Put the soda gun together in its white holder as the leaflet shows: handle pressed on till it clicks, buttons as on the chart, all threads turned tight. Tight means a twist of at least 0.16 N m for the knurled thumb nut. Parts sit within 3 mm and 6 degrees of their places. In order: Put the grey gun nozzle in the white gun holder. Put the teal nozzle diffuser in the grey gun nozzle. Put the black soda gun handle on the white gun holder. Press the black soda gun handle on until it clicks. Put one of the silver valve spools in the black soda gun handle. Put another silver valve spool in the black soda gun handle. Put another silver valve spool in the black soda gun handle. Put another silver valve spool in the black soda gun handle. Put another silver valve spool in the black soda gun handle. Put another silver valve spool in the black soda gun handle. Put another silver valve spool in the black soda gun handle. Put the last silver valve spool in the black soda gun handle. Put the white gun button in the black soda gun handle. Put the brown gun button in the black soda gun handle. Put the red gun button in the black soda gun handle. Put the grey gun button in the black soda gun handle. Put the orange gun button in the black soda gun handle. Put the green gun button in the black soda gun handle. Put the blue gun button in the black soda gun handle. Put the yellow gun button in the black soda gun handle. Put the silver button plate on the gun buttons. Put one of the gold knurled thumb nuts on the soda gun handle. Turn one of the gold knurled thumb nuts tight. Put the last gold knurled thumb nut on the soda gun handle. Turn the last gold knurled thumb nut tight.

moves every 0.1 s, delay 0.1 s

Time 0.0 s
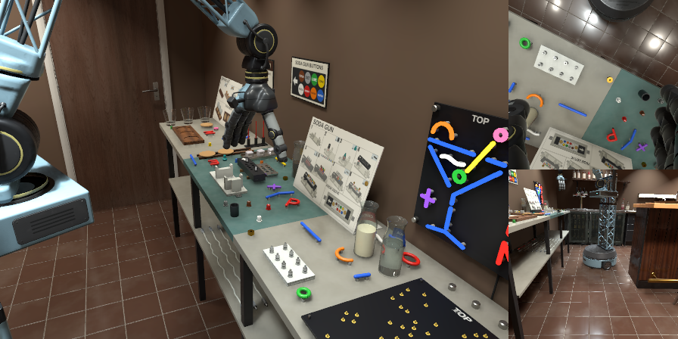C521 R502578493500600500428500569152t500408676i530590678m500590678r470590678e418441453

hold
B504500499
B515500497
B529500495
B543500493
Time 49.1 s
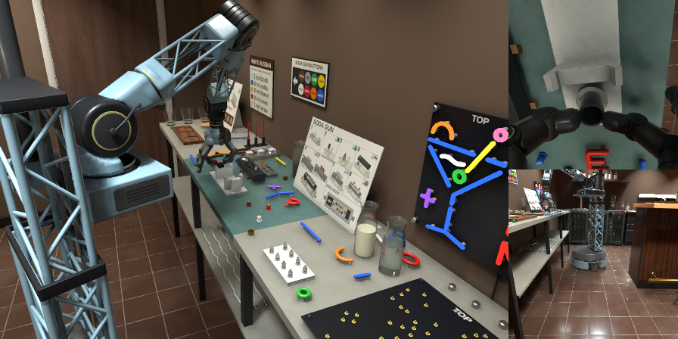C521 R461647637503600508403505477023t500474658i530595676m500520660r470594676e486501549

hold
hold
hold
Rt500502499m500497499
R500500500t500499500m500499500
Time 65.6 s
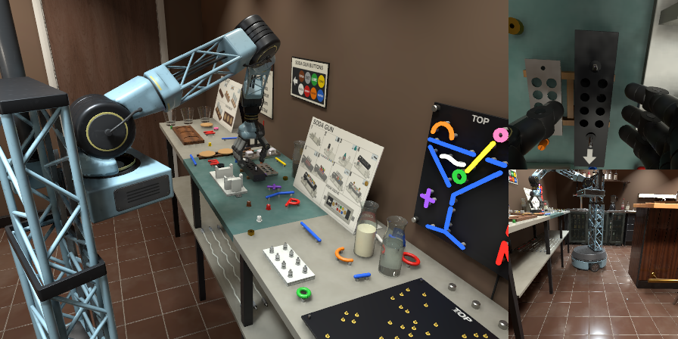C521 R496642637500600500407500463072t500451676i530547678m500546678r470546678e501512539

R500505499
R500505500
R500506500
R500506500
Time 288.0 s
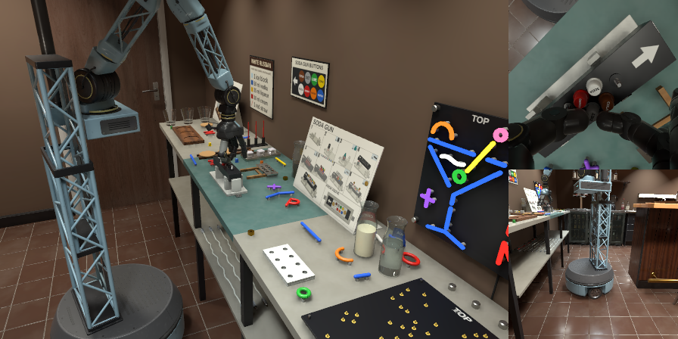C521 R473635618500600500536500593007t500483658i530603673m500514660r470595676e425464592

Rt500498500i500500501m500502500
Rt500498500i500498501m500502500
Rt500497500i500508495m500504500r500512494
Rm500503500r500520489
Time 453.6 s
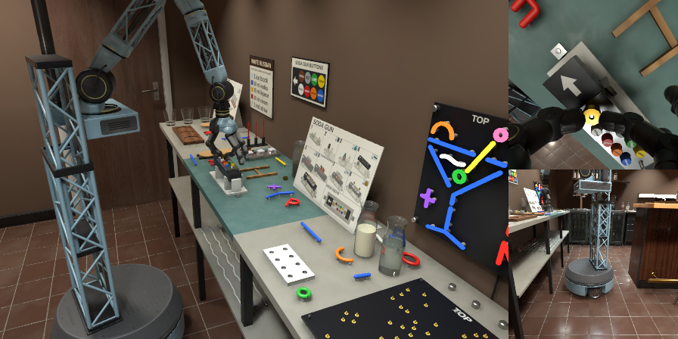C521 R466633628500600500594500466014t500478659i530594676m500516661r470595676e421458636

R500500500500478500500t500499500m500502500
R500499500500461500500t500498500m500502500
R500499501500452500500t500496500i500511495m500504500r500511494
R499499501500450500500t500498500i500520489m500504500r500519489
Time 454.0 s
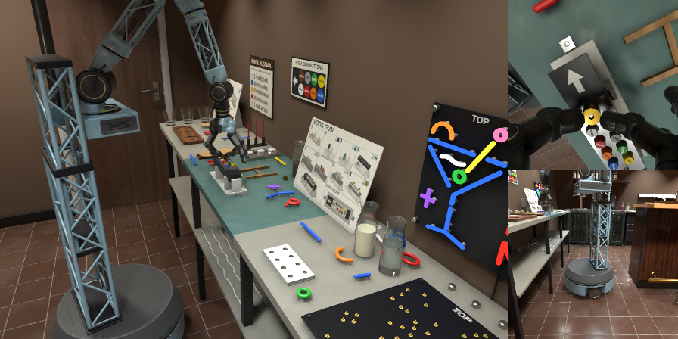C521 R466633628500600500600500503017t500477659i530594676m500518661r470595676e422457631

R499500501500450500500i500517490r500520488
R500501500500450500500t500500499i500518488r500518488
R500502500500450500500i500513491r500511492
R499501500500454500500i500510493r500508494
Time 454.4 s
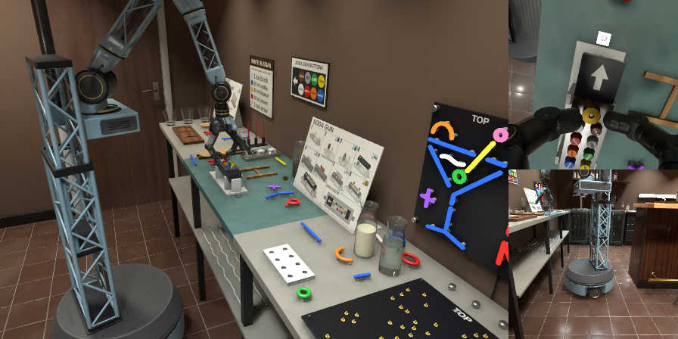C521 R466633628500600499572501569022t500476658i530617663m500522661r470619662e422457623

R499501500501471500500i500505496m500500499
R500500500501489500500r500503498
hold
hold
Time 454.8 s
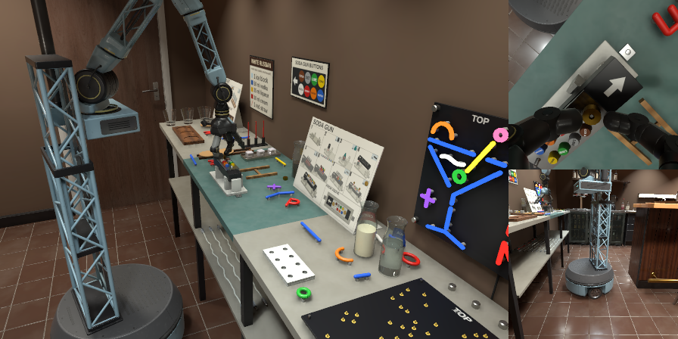C521 R466634628500600500543500590022t500476658i530624657m500521660r470625657e423458618

R499500500500502500500t500502500m500499500
R500500500500503500500t500505500m500495500
R500500500500503500500
R500500500500503500500t500504500m500495500
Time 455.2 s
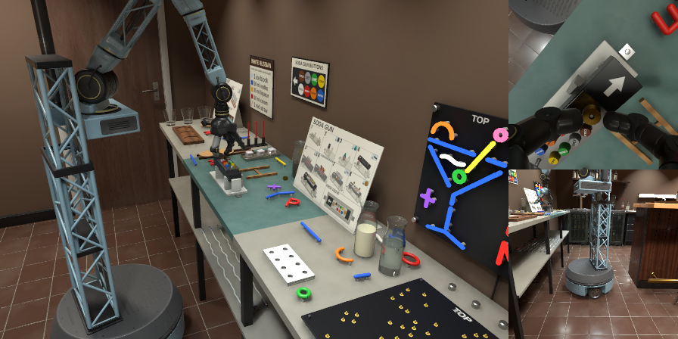C521 R466634628500600500546500589018t500478658i530625657m500519660r470623659e423458619

R500500501500503500500t500499500m500495500
R500500501500503500500t500502498m500496498
R500500501500507500500t500508495i500497503m500487492r500498501
R500500500500512500500t500515491i500493506m500479486r500494505
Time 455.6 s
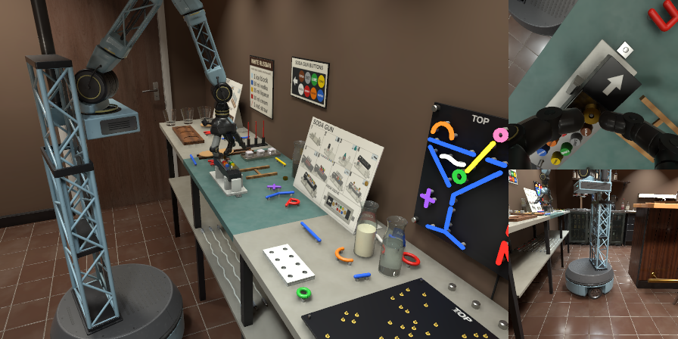C521 R466634628500600500552500586015t500478658i530624658m500516660r470622659e422458619

R500500500500514500500t500517490i500491508m500476484r500492507
R500500500500514500500t500518490i500492506m500475484r500493505
R500500500500514500500i500492506r500495504
R500500500500514500500i500493505r500495503
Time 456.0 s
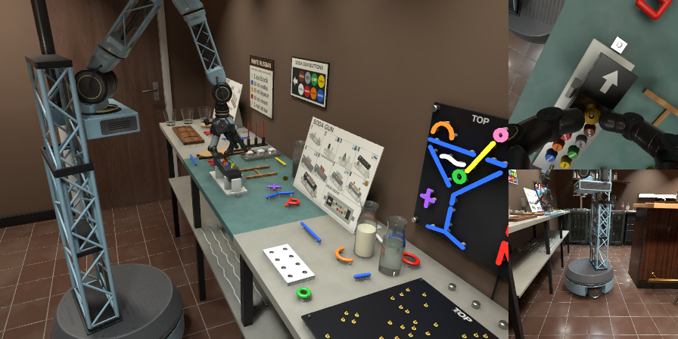C521 R466633628500600500565500576014t500478658i530613667m500516660r470612667e422457622

R500501500500511500500r500494504
R500501500500508500500
R500500501500506500500i500501499r500494503
R500500500500505500500
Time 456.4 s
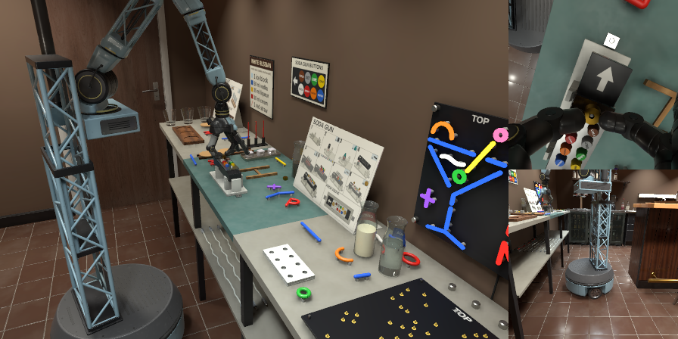C521 R466633628500600500576500565014t500479658i530606672m500516660r470606671e422457624

R500501500500505500500
R500501500500505500500r500495502
R500500500500509500500r500494503
R500500500500512500500
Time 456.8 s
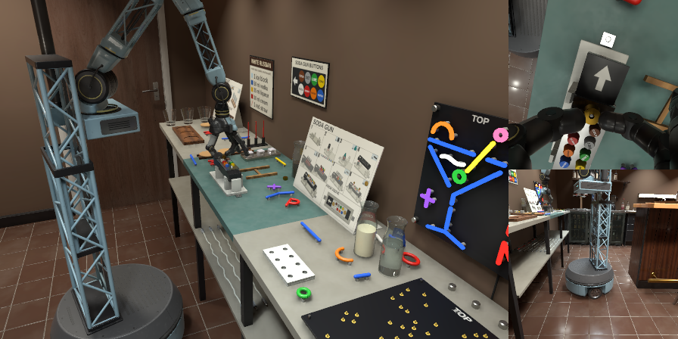C521 R466633628500600500580500560013t500479658i530603673m500516660r470600674e422457625

R500501500500514500500r500495502
R500500500500498500500
hold
hold
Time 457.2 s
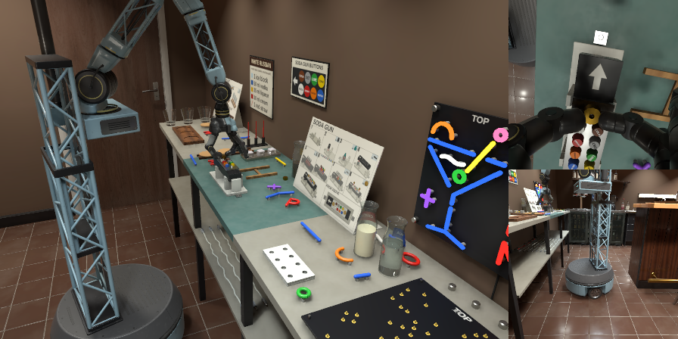C521 R466633628500600500583501555013t500479658i530603674m500516660r470594676e422457625

hold
hold
Rt500513493i500504498m500481489
Rt500505498i500501499m500493497
Rt500499500i500499500m500500501
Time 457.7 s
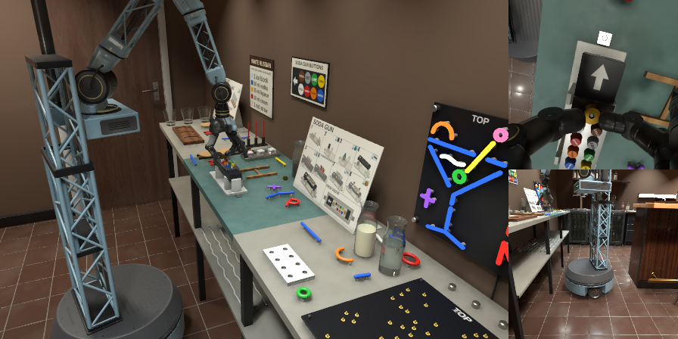C521 R466633628500600500583501555013t500479658i530604673m500516660r470594676e422457625

Ri500499501m500501500
Rt500499500i500496502
Rt500498500m500502500
Rt500496500i500501500m500504500r500504498
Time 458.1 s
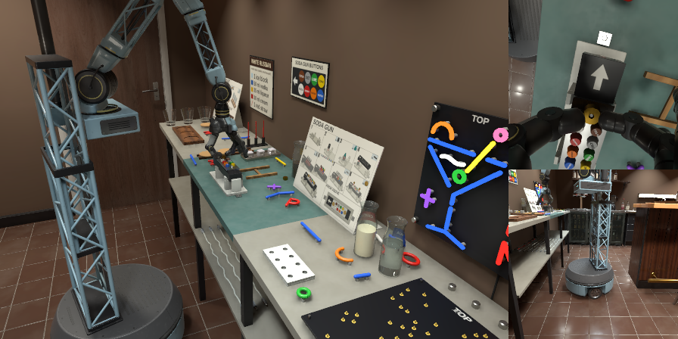C521 R466633628500600500583500556014t500478658i530601674m500516660r470594676e422457625

Rt500495500i500509495m500506500r500513494
Rt500497500i500516489r500517491
Rt500499500i500511492r500516490
Ri500513489r500516489
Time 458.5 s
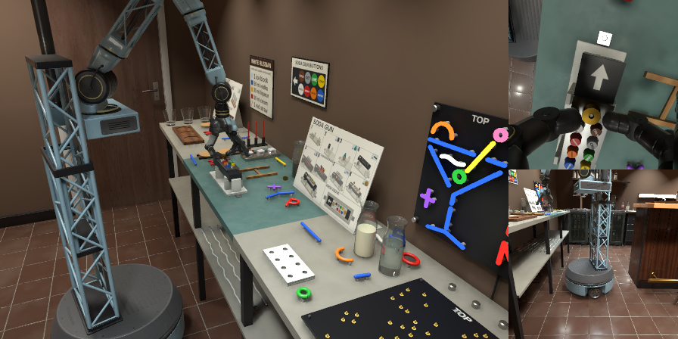C521 R466633628500600500583500556024t500474658i530610669m500522660r470608670e422457625

Ri500513490r500513490
Rt500501500i500511491r500510492
Ri500508494
Ri500505496
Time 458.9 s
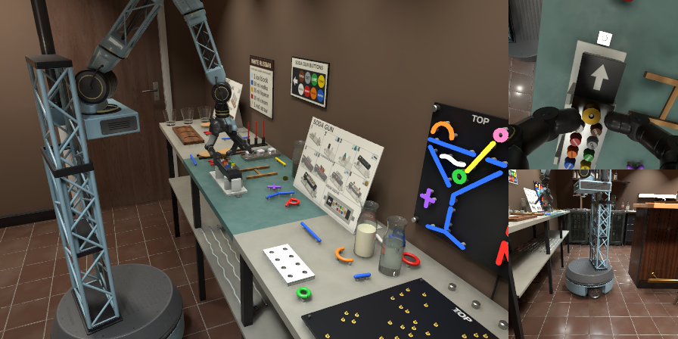C521 R466633628500600500583500556024t500475658i530619662m500523660r470622659e422457625

Rt500502500i500506495m500498500r500502499
Rt500505500m500495500
hold
Rt500504500m500495500
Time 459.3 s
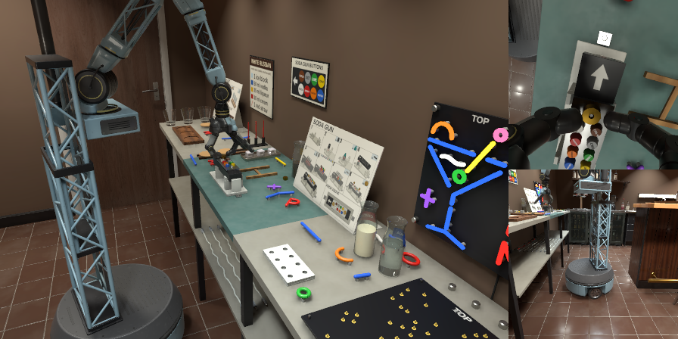C521 R466633628500600500583500556017t500478658i530624658m500519660r470625657e422457625

Rt500499500m500495500
Rm500495500
Rt500498499m500495500
Rt500503498i500500499m500496497r500499501
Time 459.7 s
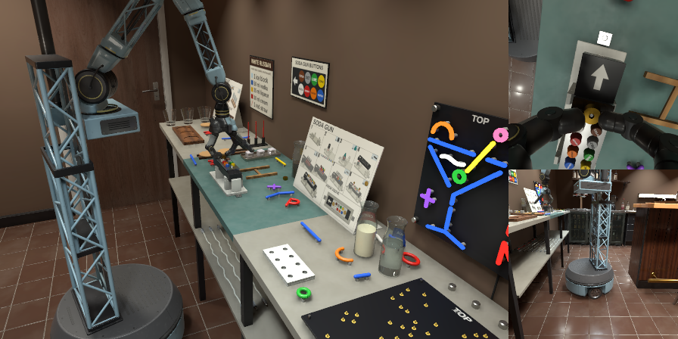C521 R466633628500600500583500556014t500478658i530624658m500515660r470625657e422457625

Rt500510495i500497502m500487492r500495504
Rt500515492i500494505m500480486r500493506
Rt500516492i500493505m500477485r500493506
Rt500517491i500494504m500476484r500492506
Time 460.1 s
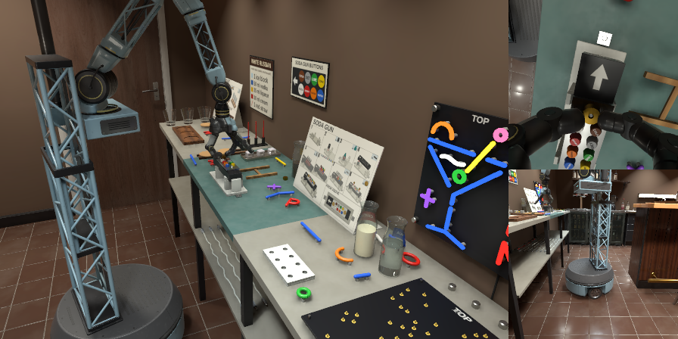C521 R466633628500600500583500556013t500478658i530616665m500515660r470620661e422457625

Ri500496503r500492506
Rt500516491i500499500m500475484r500492506
Ri500501499r500492505
Rr500492505
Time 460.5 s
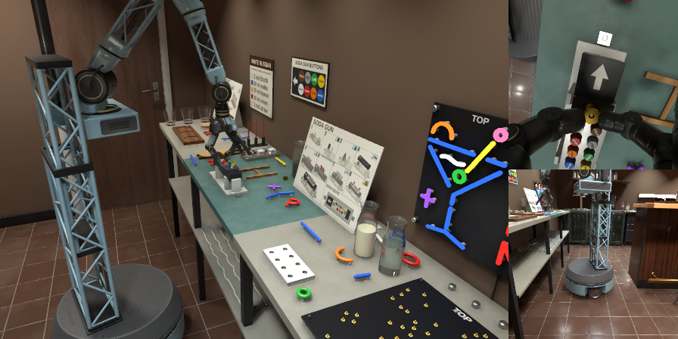C521 R466633628499600500583501556013t500479658i530606671m500515661r470611668e422457625

R500501500500503500500
R500501500501507499500r500494503
R500501500501509499500
R500501499500508500500r500495502
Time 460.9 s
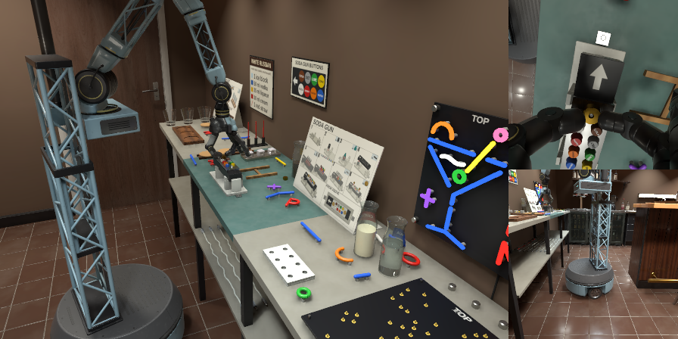C521 R466633628500600500586500551013t500479658i530603673m500515661r470602673e422457625

R500501500500506500500r500495502
R500501500500503500500r500495502
hold
hold
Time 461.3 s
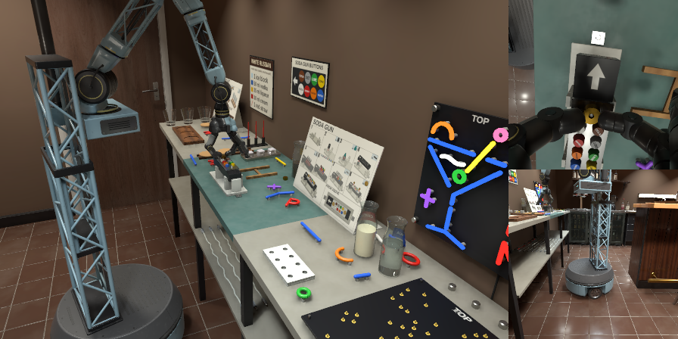C521 R466633628500600500589500546013t500479658i530603673m500516661r470596675e422457626

Rt500508496i500503499m500486493
Rt500501500i500501500m500499500r500501499
Rt500499500m500501500
hold
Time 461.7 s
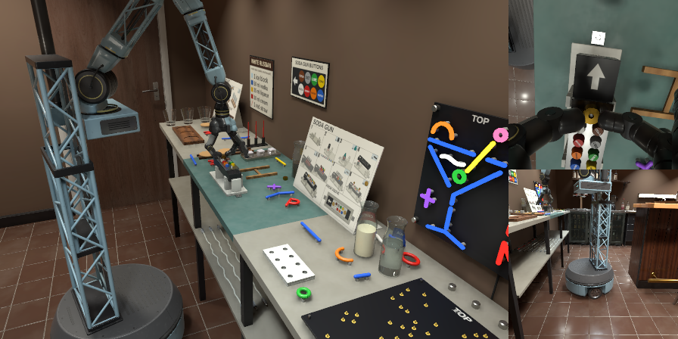C521 R466633628500600500589500546014t500478659i530604673m500516661r470596675e422457626

Rt500498500m500502500r500501500
Rt500498500i500502499m500502500r500502499
Rt500494500i500505497m500507500r500505498
Rt500496500i500509494r500514493
Rt500499500i500515489r500516491
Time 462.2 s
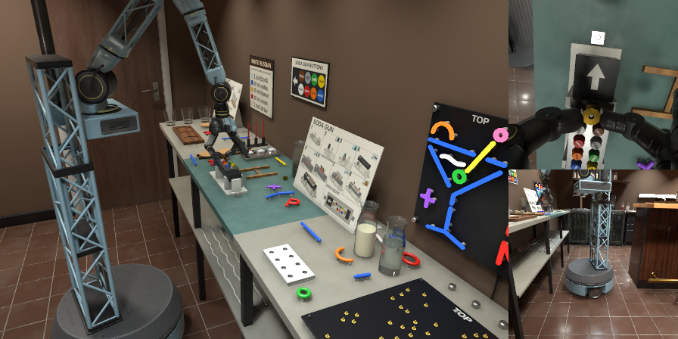C521 R466634628500600500589500545021t500475659i530606672m500520661r470600674e422457626

Rt500501499i500510492r500516489
Ri500507495m500500499r500514489
Ri500511491r500511492
hold
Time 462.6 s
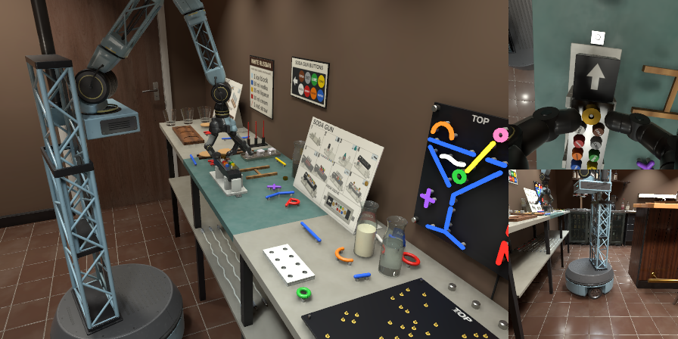C521 R466634628500600500589500545024t500475658i530614666m500523660r470619661e422457626

Rr500503497
Rr500501499
R502494500t500498500m500502500
R507484499500499500500i500501499
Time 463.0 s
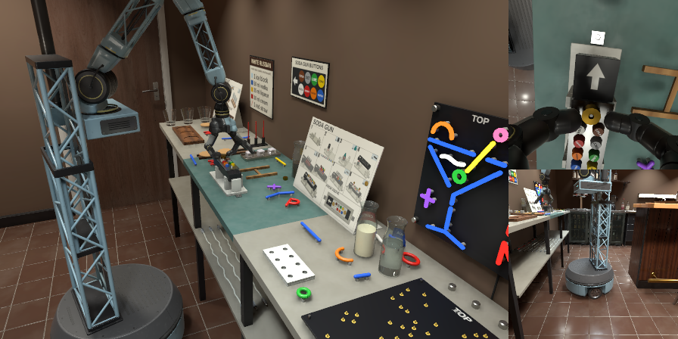C521 R466633628500600500589500545024t500475658i530624658m500522660r470624657e422457626

R517480499499495499500
R530486499498490498500
R542498499497483497500
R552508499497476496500
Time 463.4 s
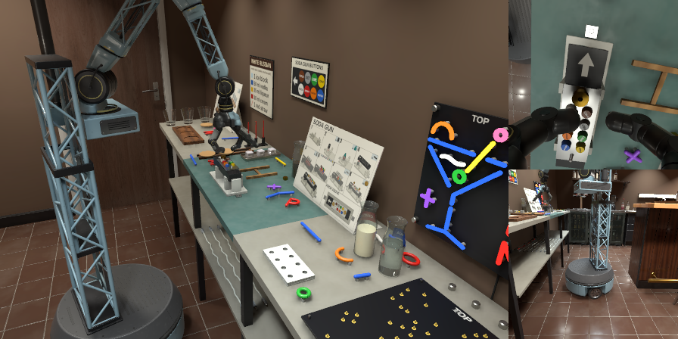C521 R475627628502600499584499554028t500473658i530623658m500524660r470625657e421457626

R556513498497472494500
R557514497497470493500
R556514498498469492500
R556514497499469492500
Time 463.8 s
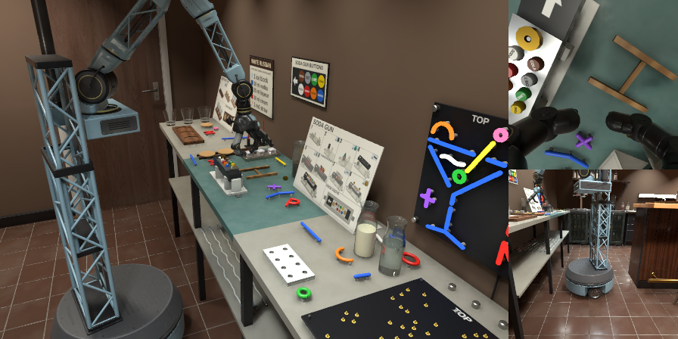C521 R498632627510599497556497583028t500473658i530623658m500524660r470625657e432466621

R556516496500469492500
R558517496500470492500
R554521496501473492500
R546526497502478493500
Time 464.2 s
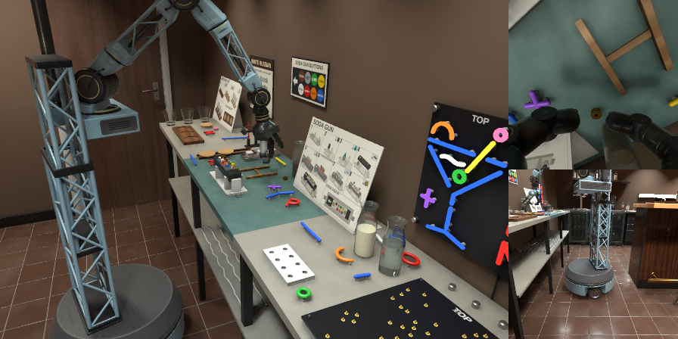C521 R522639626519598503515494599028t500473658i530623658m500524660r470625657e443480608

R531529497502485495500
R517527499501493497500
R507519500
R502509501
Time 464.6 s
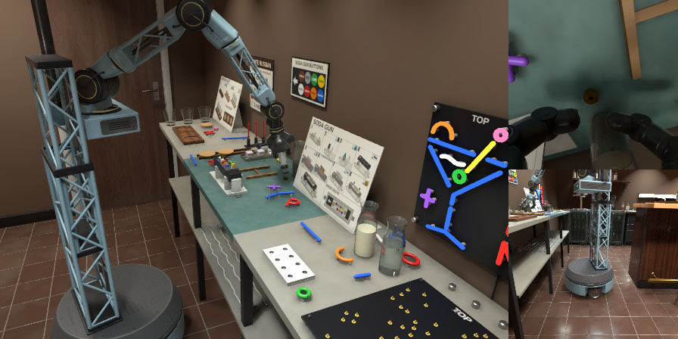C521 R533650625522597508496492600028t500473658i530623658m500524660r470625657e450492601

hold
hold
R499500500
hold
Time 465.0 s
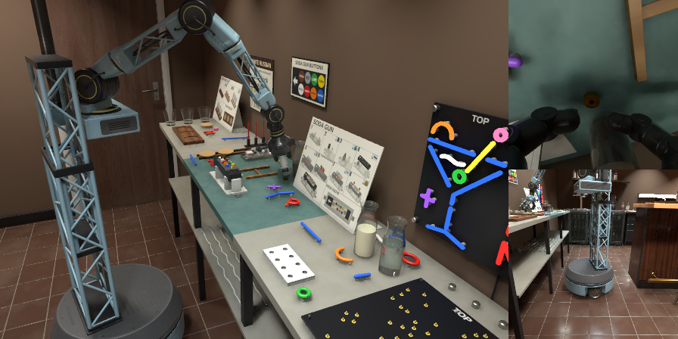C521 R534651625523597509497492600028t500473658i530623658m500524660r470625657e450492601

R499501500
R499508501
R499514501
R499517501
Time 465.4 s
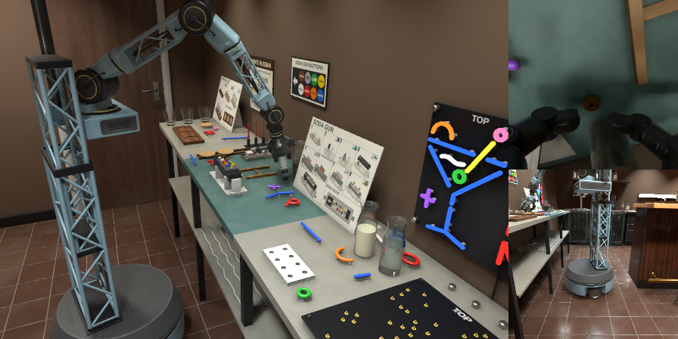C521 R533654626523597509497492600028t500473658i530623658m500524660r470625657e452494601

R500513500
R499508501
hold
hold
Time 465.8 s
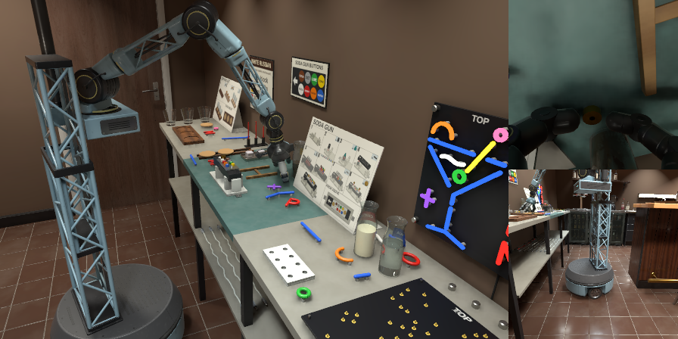C521 R533658626523597509497492600028t500473658i530623658m500524660r470625657e453496602

hold
Rt500503500m500499500
Rt500506500m500495500
hold
Rm500495500
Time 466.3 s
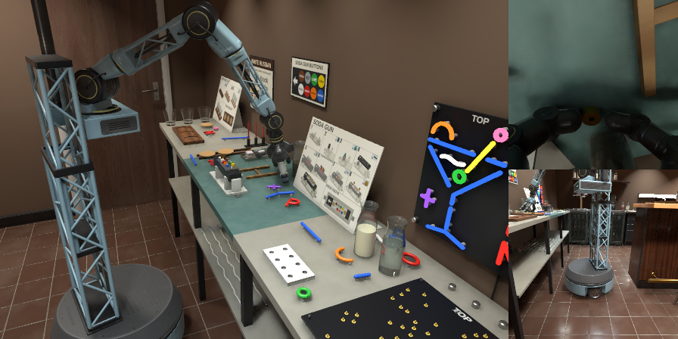C521 R533658626523597509497492600020t500477658i530623658m500521660r470625657e453496602

Rt500503500m500495500
Rm500495500
Rt500499499i500501499m500498499r500499501
Rt500501498i500498502m500496497r500494505
Ri500495504r500493506
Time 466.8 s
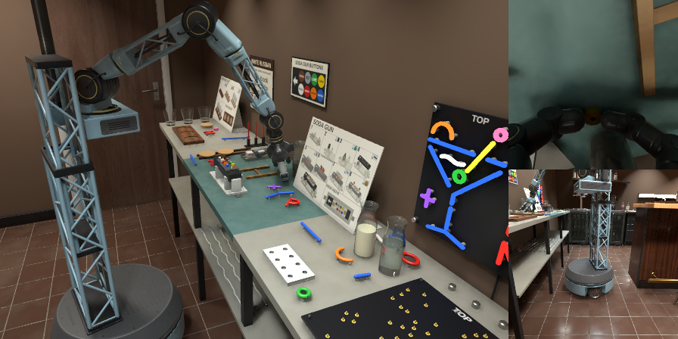C521 R533658626523597509497492600017t500478658i530623659m500518660r470624657e453496602

Rt500503499i500493505m500495498r500492506
Ri500494505m500496499r500492506
Rr500492506
Ri500501500r500492505
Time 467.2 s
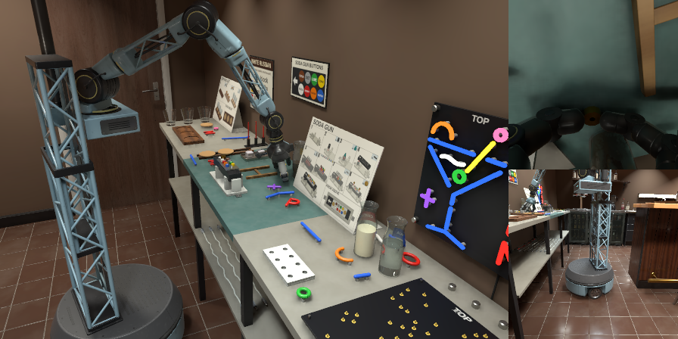C521 R533658626523597509497492600016t500478657i530613667m500517659r470615665e453496602

R500498499r500492505
R498487499
R493474497500502500500t500503499i500497502m500495498r500495503
R481464493500507500500t500504499i500494504m500494498r500495503
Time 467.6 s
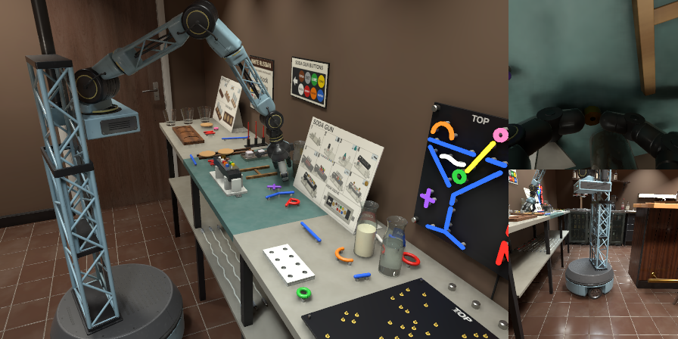C521 R533655625523597508497492600015t500479657i530613666m500518660r470606670e451492602

R468463488499514500500i500492505r500493504
R455468484499520500500i500493504m500494497r500493504
R447473480499525501500i500494503r500494503
R442477477499528501500i500494503r500495502
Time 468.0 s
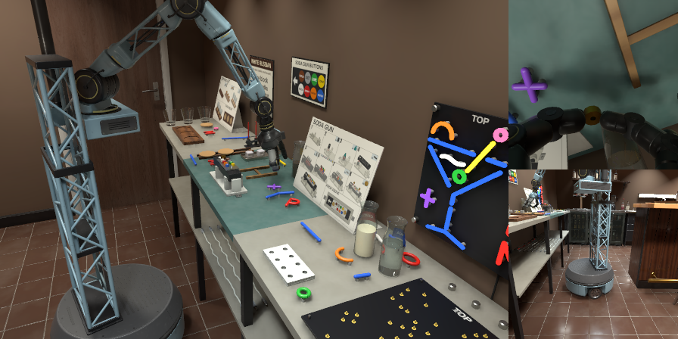C521 R518641620525597503519492598015t500479658i530605672m500518661r470599674e439474610

R441478476498528502500i500494503
R442478476498527502500i500494503
R444479477498526502500
R450483479498522502500i500496502
